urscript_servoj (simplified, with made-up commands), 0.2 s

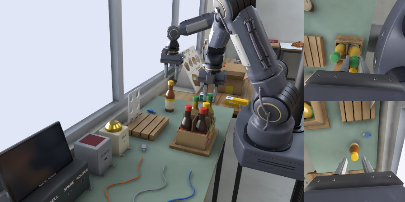R joints 1 38 16 79 -31 71 -66, 542 -181 199, 0 0 -100, 100 -1 0, 44. L joints -17 30 34 118 -35 58 -17, 300 3 179, 0 0 -100, -100 0 0, 27. Torso joints 524. Base. Camera 134 1017 555, 37 -85 -37, -92 -40 2
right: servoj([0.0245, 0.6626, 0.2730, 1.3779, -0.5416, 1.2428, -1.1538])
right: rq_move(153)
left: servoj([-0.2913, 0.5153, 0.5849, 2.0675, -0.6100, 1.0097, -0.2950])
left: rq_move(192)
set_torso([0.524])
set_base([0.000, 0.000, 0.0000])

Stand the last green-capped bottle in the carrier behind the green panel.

right: servoj([0.0255, 0.6611, 0.2734, 1.3800, -0.5414, 1.2410, -1.1542])
left: servoj([-0.2957, 0.5386, 0.5670, 2.0835, -0.6362, 0.9763, -0.2760])
left: rq_move(255)
set_base([0.000, 0.000, 0.0001])
